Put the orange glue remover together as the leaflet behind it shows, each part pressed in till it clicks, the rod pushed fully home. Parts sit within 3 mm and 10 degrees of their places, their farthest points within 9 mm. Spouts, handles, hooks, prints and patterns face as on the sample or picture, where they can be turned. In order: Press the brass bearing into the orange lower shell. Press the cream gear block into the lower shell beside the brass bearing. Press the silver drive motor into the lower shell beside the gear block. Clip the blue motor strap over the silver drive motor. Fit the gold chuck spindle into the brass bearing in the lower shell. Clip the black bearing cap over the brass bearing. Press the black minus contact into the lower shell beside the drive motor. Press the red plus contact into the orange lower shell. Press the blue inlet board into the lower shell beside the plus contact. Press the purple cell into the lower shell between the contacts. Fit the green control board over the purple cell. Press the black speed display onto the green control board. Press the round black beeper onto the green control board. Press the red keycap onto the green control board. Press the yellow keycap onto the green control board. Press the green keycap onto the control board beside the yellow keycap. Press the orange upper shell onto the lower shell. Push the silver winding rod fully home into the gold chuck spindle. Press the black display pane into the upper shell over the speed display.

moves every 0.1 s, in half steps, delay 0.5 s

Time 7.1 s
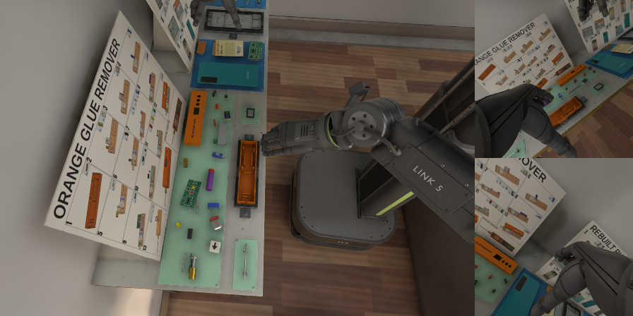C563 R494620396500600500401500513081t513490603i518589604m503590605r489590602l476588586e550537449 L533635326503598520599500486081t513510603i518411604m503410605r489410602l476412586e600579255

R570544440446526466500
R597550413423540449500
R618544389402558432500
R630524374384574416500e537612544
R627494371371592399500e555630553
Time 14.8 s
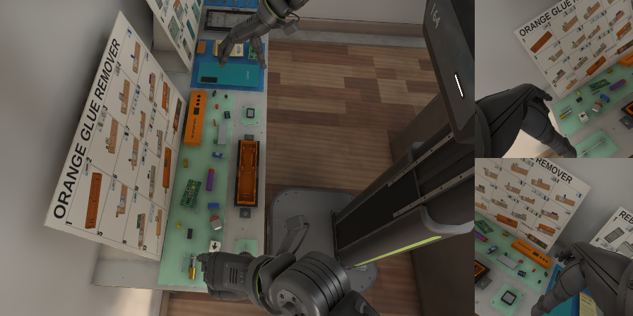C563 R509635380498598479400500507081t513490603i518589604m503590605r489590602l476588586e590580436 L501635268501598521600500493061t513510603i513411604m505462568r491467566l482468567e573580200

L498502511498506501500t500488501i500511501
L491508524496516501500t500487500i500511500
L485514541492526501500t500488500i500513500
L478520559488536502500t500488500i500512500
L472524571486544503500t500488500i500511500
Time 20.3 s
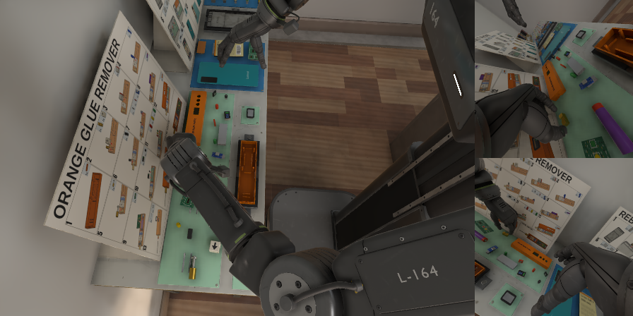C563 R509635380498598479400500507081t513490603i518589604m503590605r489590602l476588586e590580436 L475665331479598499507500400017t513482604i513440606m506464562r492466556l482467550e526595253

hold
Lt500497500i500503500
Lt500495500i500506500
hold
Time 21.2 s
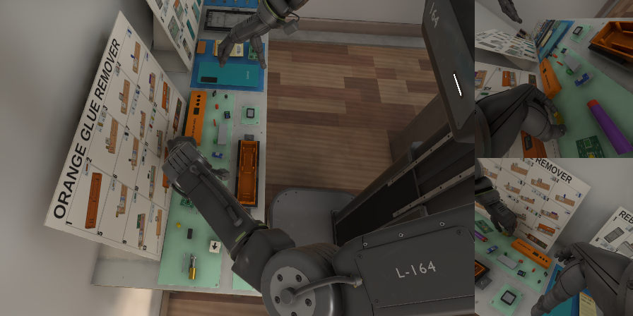C563 R509635380498598479400500507081t513490603i518589604m503590605r489590602l476588586e590580436 L475668331479598499507500400012t513478604i513443606m506464562r492466556l482467550e526596255

Lt501490498i501508498r500500497l501500498
Lt501491498m500500497l501500498
Lm500500497r500500498
Lr500500498l500500498
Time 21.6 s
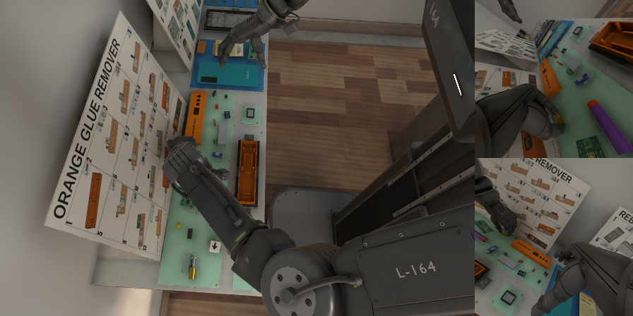C563 R509635380498598479400500507081t513490603i518589604m503590605r489590602l476588586e590580436 L475668331479598499507500400010t512478605i513446606m506464562r492466556l482467550e526596255

Lm500500497r500500498l500500498
hold
Lm500500498r500499498l500499498
hold
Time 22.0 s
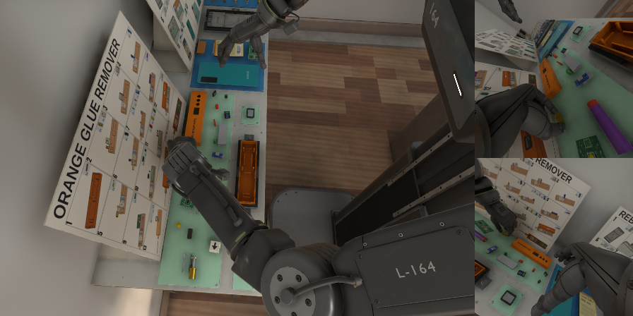C563 R509635380498598479400500507081t513490603i518589604m503590605r489590602l476588586e590580436 L475668331479598499507500400009t513476604i513447605m506463559r492466553l483467548e526596255

hold
L502496499
L502488499m500499499r500499499l500499499
L502480499
L504466499500498500500
L504458499500494500500
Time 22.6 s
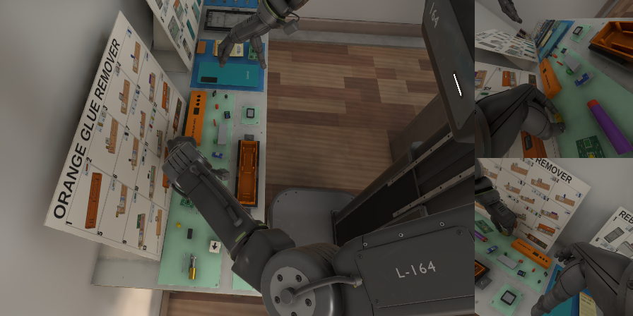C563 R509635380498598479400500507081t513490603i518589604m503590605r489590602l476588586e590580436 L475668331479598499507500400009t513476604i513446606m506463555r492466549l482466544e526596255

L506460498500484500500
L508468499500472500500
L511480500500462500500
L511488502500456500500
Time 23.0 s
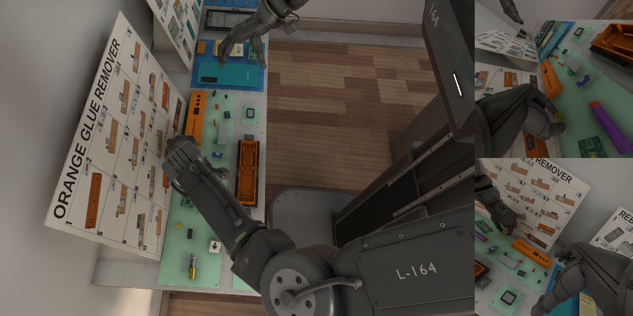C563 R509635380498598479400500507081t513490603i518589604m503590605r489590602l476588586e590580436 L475666331479598499507500400009t513476604i513446606m506462554r492465548l482465544e526596254

L511492502501452502500
L511496502501450502500
L513498502501448502500
L511498502501448502500e540532522
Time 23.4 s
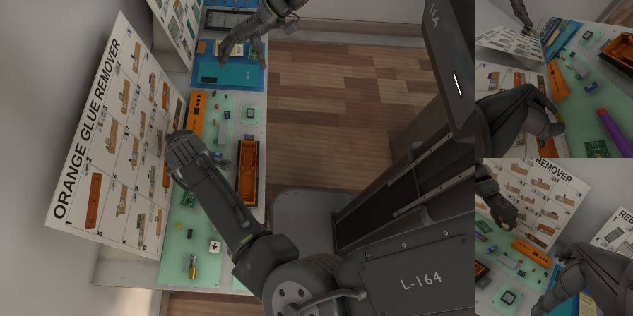C563 R509635380498598479400500507081t513490603i518589604m503590605r489590602l476588586e590580436 L475660331480598497516500401009t513476604i513446606m506462554r492465548l482465543e527595251

L511498502500448500500
L511498500500448500500
L511498500501450502500
L511500500501450502500
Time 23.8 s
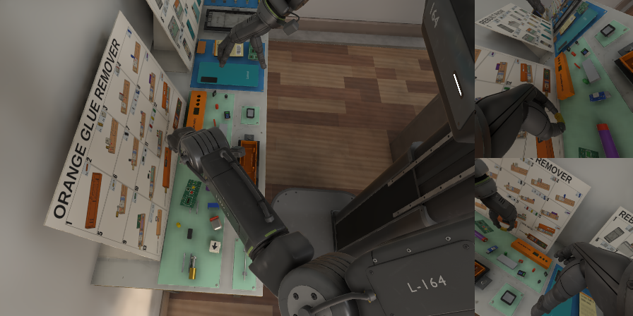C563 R509635380498598479400500507081t513490603i518589604m503590605r489590602l476588586e590580436 L477659331481598492540500408009t513476604i513446606m506462554r492465548l482465543e532600252

L511510500501456502500
L511518500500462500500
L508530499498472501500
L506536500
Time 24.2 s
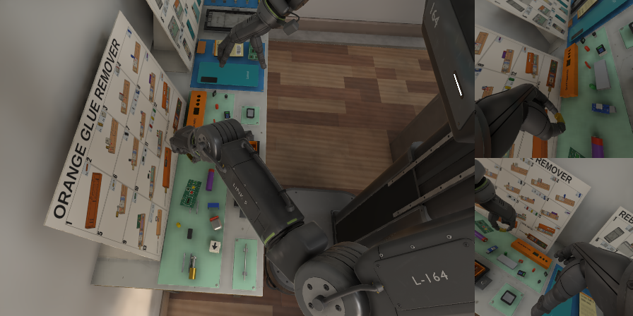C563 R509635380498598479400500507081t513490603i518589604m503590605r489590602l476588586e590580436 L478659332484598487563500423009t513476604i513446606m506462554r492465548l482465543e538605255

L504534499
L504526499500496500500
L503516497
L502508499
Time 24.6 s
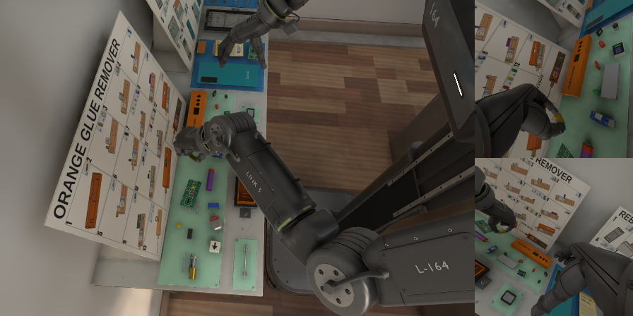C563 R509635380498598479400500507081t513490603i518589604m503590605r489590602l476588586e590580436 L480661332488598484579500439009t513476604i513446606m506462554r492465548l482465543e543608261

hold
hold
hold
L501498497
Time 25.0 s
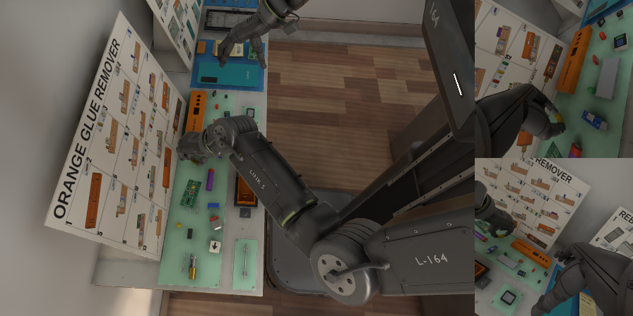C563 R509635380498598479400500507081t513490603i518589604m503590605r489590602l476588586e590580436 L480666332488598483583500444009t513476604i513446606m506462554r492465548l482465543e546609264

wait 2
Lt500496499i501504499
Lt501500500i500501500
Lt500501500i500499500
Lt500502500i500498500
Lt500502500i500498500
